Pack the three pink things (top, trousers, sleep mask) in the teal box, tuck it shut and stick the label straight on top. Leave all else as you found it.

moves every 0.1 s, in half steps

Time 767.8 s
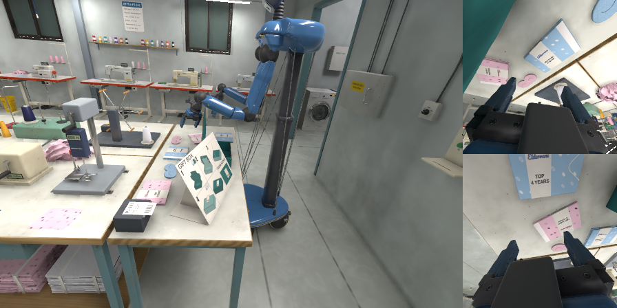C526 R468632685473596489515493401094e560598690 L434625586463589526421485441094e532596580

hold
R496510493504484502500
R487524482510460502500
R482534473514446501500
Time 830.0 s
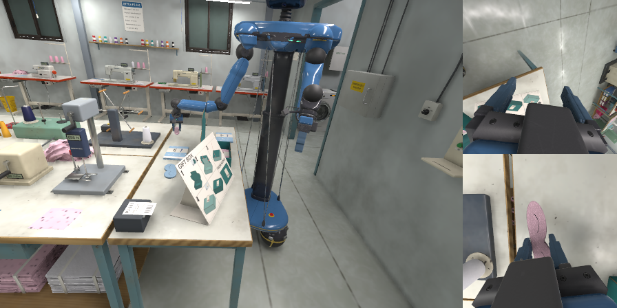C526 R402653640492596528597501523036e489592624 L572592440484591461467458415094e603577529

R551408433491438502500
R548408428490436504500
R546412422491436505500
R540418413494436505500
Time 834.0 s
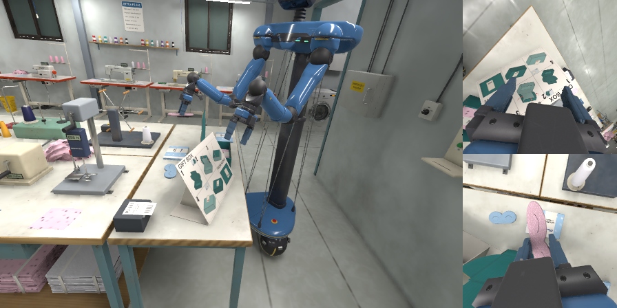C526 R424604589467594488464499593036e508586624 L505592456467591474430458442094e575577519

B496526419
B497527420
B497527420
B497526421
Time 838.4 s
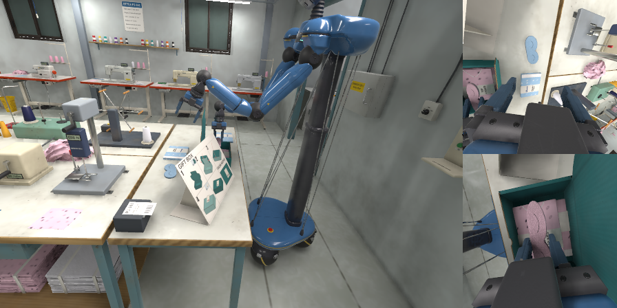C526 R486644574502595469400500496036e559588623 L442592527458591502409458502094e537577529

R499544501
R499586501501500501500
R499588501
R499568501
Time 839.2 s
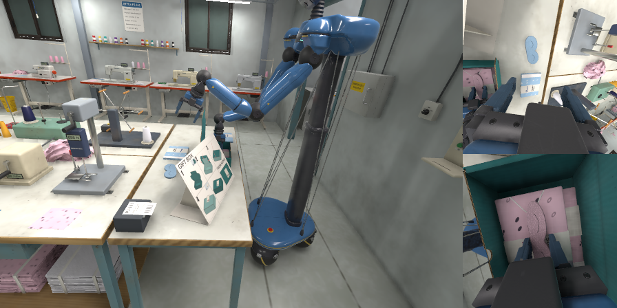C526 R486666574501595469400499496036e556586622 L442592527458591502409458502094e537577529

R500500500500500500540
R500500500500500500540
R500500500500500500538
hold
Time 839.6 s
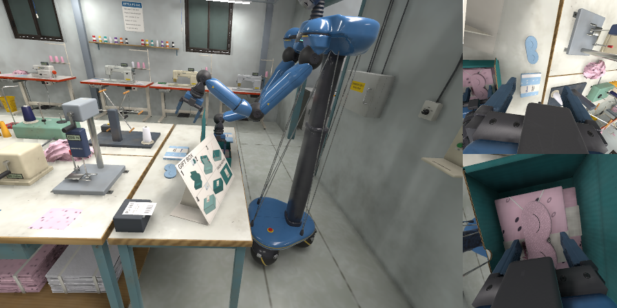C526 R486666574501595469400500496088e556586621 L442592527458591502409458502094e537577529

hold
hold
R501496499
R501490501
R500470508
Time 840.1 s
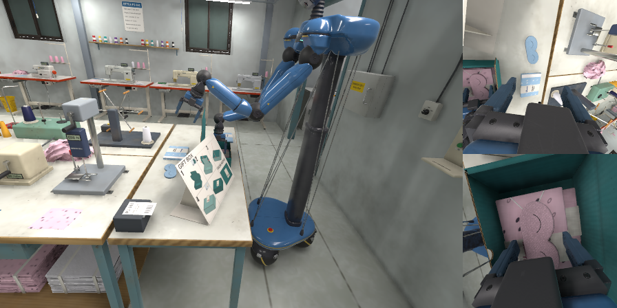C526 R486665574501595469400500496090e556586622 L442592527458591502409458502094e537577529

R496452514
R498466510
R500488503
hold
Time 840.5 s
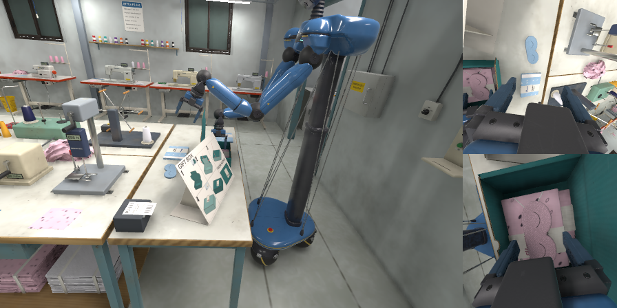C526 R486658576501595469400499496090e558587623 L442592527458591502409458502094e537577529

hold
R492502542
R485504586
R484512600
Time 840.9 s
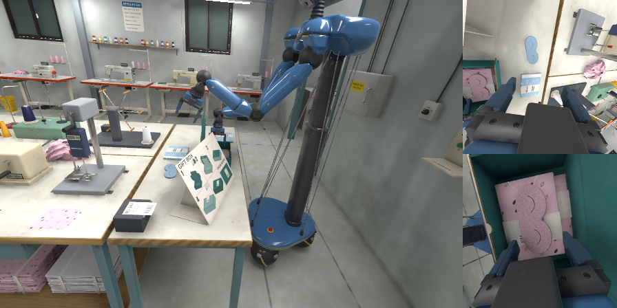C526 R484659585501595469400500496090e558588627 L442592527458591502409458502094e537577529

R486518593
R492512575500502500500
R495504558
R495500555503504500500
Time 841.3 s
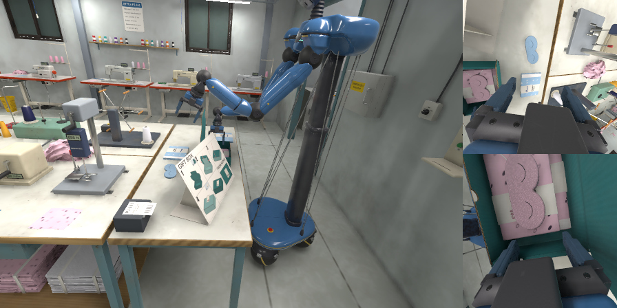C526 R481661602501595468400499496090e558589633 L442592528458591502409458502094e537577529

R496502562503508500500
R496500573500510500500
R495500582500510500500
R494500583501510499500
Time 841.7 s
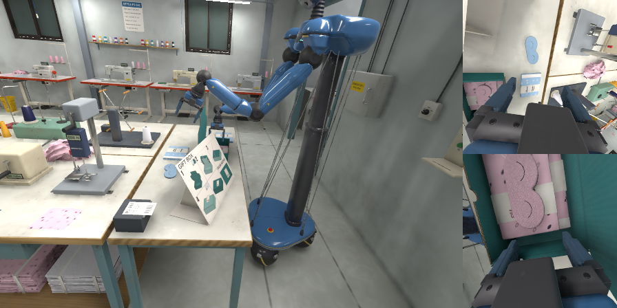C526 R480661620498595469400499504090e560590638 L442592527458591502409458502094e537577528

R494502580501510499500
R495502569500508500500
R495500555500506500500
R497500535500504500500
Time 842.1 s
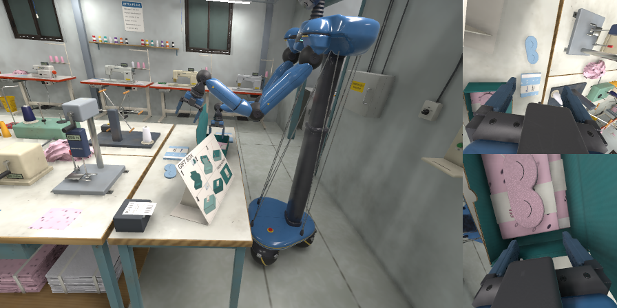C526 R479661634497595469400499509090e559589643 L442592527458591502409458502094e537577529

R498498518
R500492503
R500480492
R504452486
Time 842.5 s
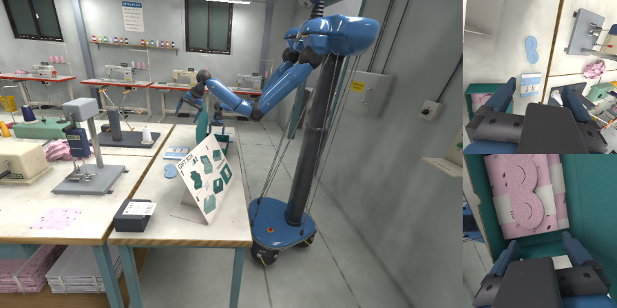C526 R479659635497595469400499510090e559589643 L442592527458591502409458502094e537577529

R506430486
R505450490
hold
R500498500
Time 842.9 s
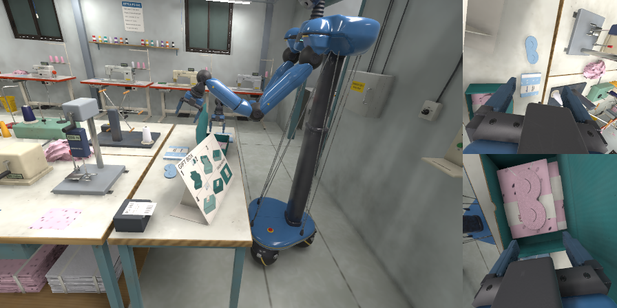C526 R480650633496595469400499510090e561590642 L442592527458591502409458502094e537577529

hold
R500498503 L500500506497504500500
R504488513499502501500 L501500528486524502500
R507476526496502501496 L504498553476546503492
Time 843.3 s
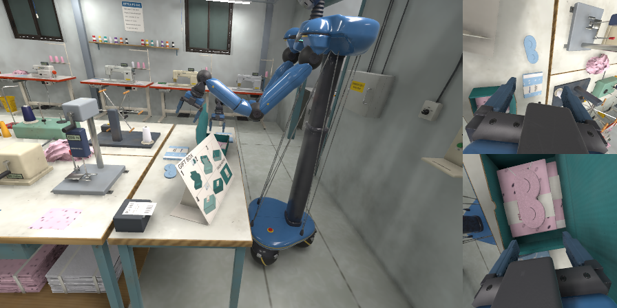C526 R480648635496595468401499511090e562590643 L442592531457591501411458517094e537577530

R508472533493500501500 L505498565470554505500
R505472533494500503486 L503498570470556505474
R502474533494502503500 L502498568469556504500
R500474533494502500491 L502498565469554504460
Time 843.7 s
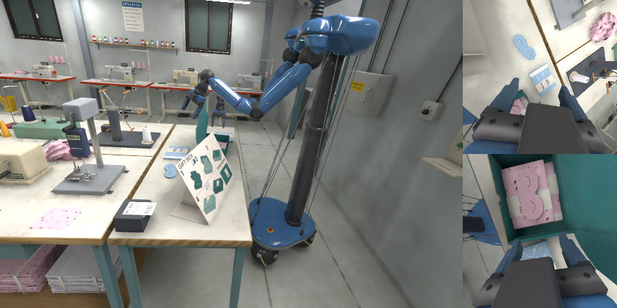C526 R481643641494593464401498511076e563591646 L442591545455589499426463556083e538578537

R497472532494500500500 L502500565469554504467
R494472532494500500490 L502500565469556504463
R492474534493500501500 L502500565469556504500
R491474532493500501491 L503500567469554504474
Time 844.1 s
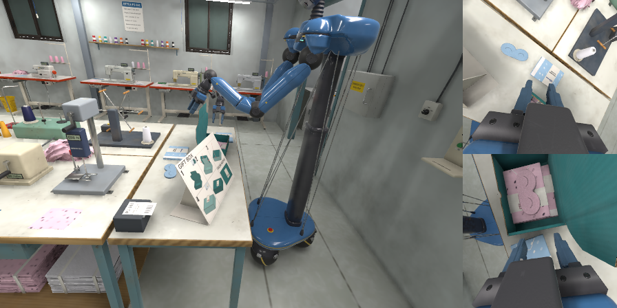C526 R479636649494591459401498511050e560589650 L443592561451587497463482591025e540578544

R490474533494500500500 L503498567469554504500
R490472533494500500493 L502498568466554504483
R488474532494500500500 L502498568467554505500
R487474530493500501500 L503498567469554504500
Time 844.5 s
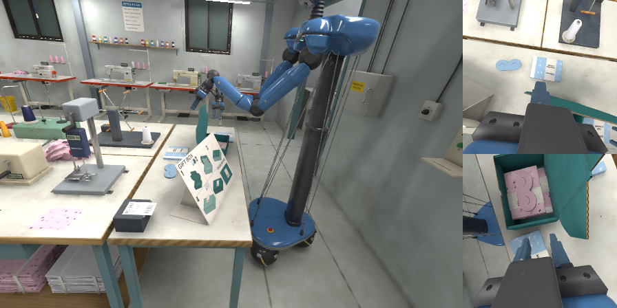C526 R477630657494589455401499511041e555586654 L443591576447585496504507600000e541577551

R486474529492500500500 L505500565467554505500
R486472529494502500500 L505500565466554504500
R484472525493500501500 L505500568466554504500
R485476522493500501500 L505498563469550504500
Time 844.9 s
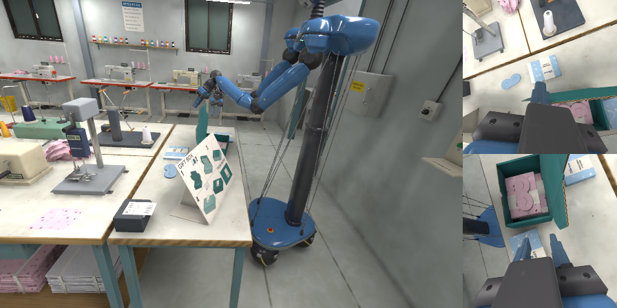C526 R473624663493586450401499512041e551582659 L444592591443582497542532585000e542576558

R489484512 L505500539481532503500
hold
hold
hold
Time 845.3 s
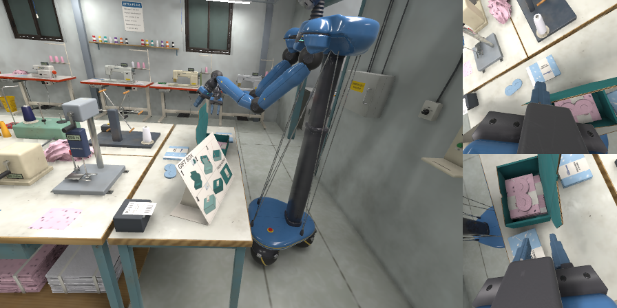C526 R472623664493586449401499512041e549580661 L445592594442581498550537578000e543576560

hold
R491490505497500500500 L503500530486522502500
R481480509493500501500 L505500560470546505500
R477476507490500501500 L507500571466554507500
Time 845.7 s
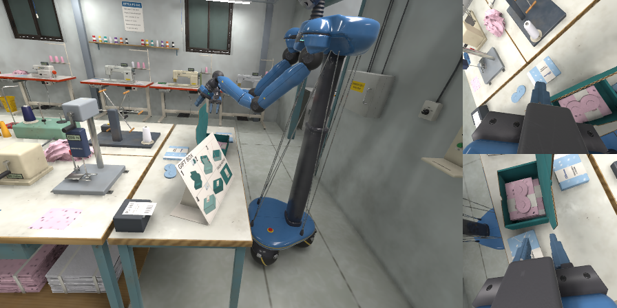C526 R470620664493584446401499512041e547578662 L445592602440580500564548560000e543575562

R475478499492498500500 L507500568464554505500
R472482490493498501500 L507500568464552505500
R471484483493498501500 L506498567466552507500
R473488479493498501500 L508498566467554508500
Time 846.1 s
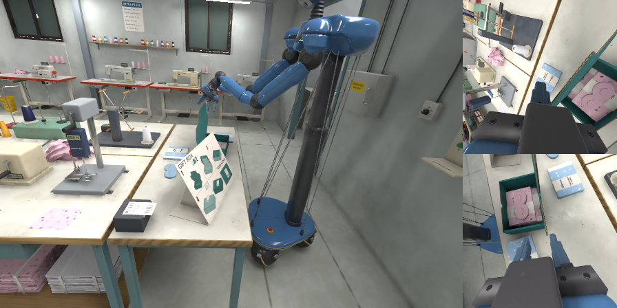C526 R464617662494581441401500510041e541573664 L447592618437578503577562515000e544572569

R473490476493498501500 L506498561468550507500
R484494485 L505498539481530503500
L502500514493510501500
L501500501500502500500
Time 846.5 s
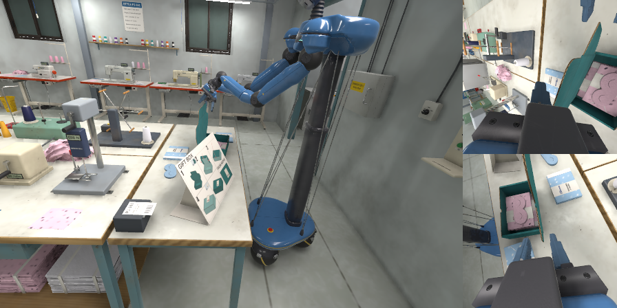C526 R461616660494579439400500510041e538570664 L447592625436577506576564492000e544570573

hold
hold
hold
R500500500
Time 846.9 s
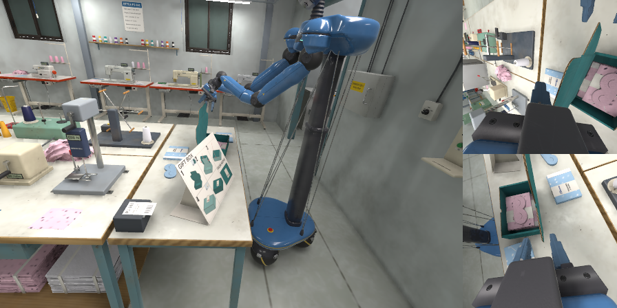C526 R461616659494579439400500510041e538570664 L447592624436577506576564493000e544570572

R497508494499500501500 L500508500
R494522481 L497520500
R493538468499500499485 L496532498
R495548461500500500500 L499540499
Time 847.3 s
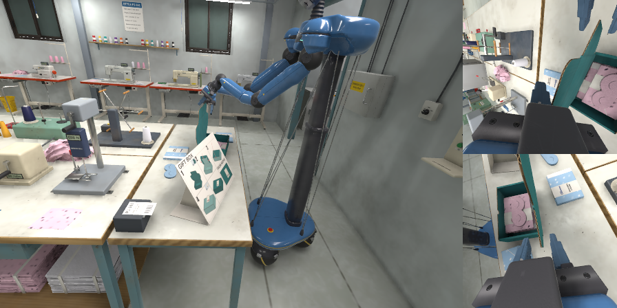C526 R459622655494579438400500510041e537570663 L447597624436577506576564493000e544570572

R498538467500500500460 L501534499
R499518484 L501516499
hold
hold
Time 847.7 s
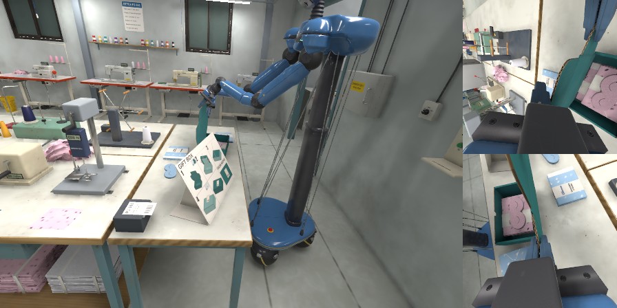C526 R459626651494579438400500510007e537571661 L447600624436577506576564493000e545571571

L501498501
hold
L507496499
L520490498
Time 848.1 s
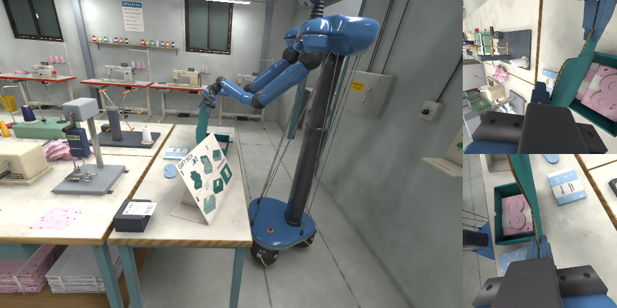C526 R459626652494579438400500509006e537571661 L448600624436577506576564493000e545572571

L537488496
L553488496
L560496495
R500498500500502500500 L561510494
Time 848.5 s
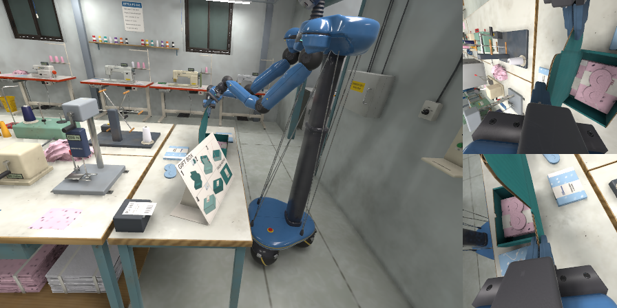C526 R460626651494578438400499509007e538571661 L459598623436576507576564493000e552577569

L556522493
L547530493
L537538494
L532546493
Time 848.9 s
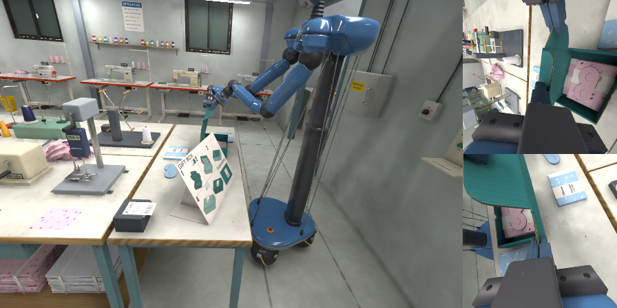C526 R460626651494578438400499508007e538572660 L468604623435576507576565493000e559583565

L522554494
L512558495
L500560494
L489558497
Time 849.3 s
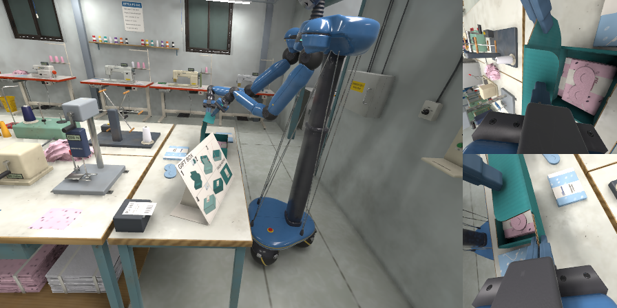C526 R460626651494578438400499509007e538572660 L469615623435576507576565493000e563586563

L482550498
L480538499499498499500
L482530500
L483526502
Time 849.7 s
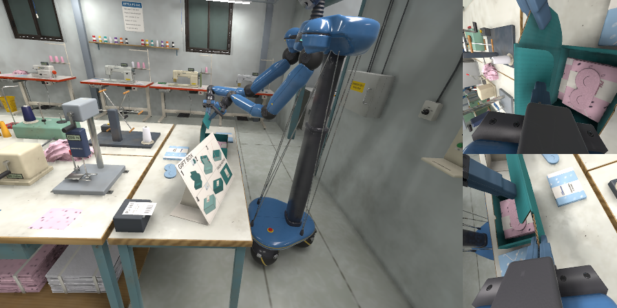C526 R459626651494578438400500510007e538572660 L466622623435576506576565493000e561585564

L504514499
L540494494
L568466493
R503498500 L580436493
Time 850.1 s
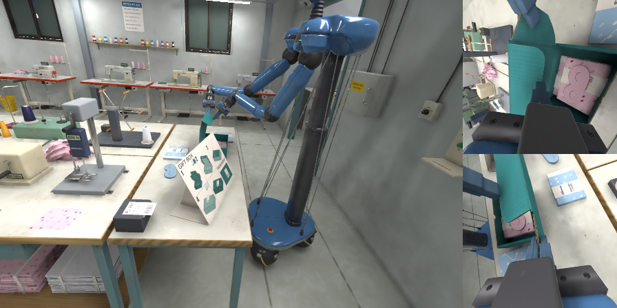C526 R459626652494579439400500510007e538572660 L473620622436576506576565493000e566588561

L564438494
L529468496
hold
hold
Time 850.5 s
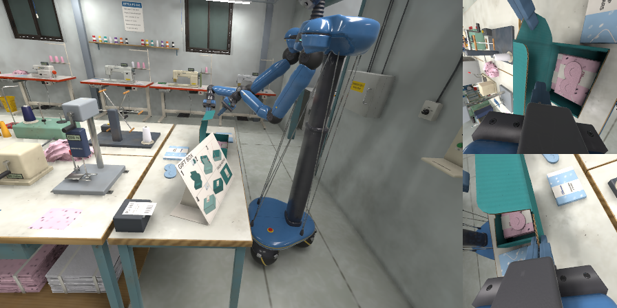C526 R459626652494579439400500510007e538572660 L482611621436576506576564493000e570589560

hold
L500498500
hold
R503498497 L503496500
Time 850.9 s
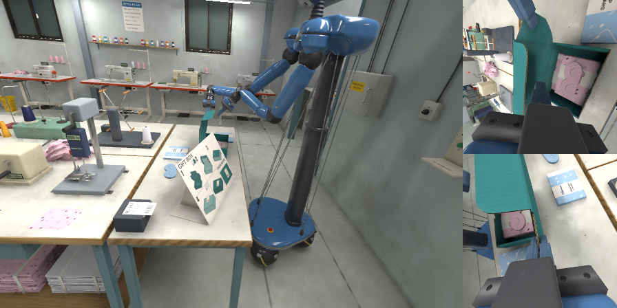C526 R459626652494579439400500510006e538572661 L482611621436577506576564493000e570589560

hold
L500498500
R500498500
hold
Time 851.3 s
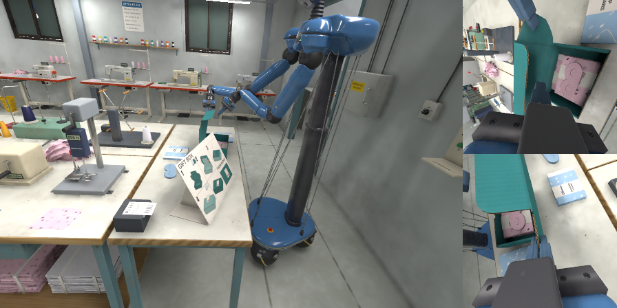C526 R459626651494579439400500510006e538572660 L482611621436577506576564493000e570589560

L500494492500500497510
L494476457504502483509
L488460420506504468540
L479464401509506459540
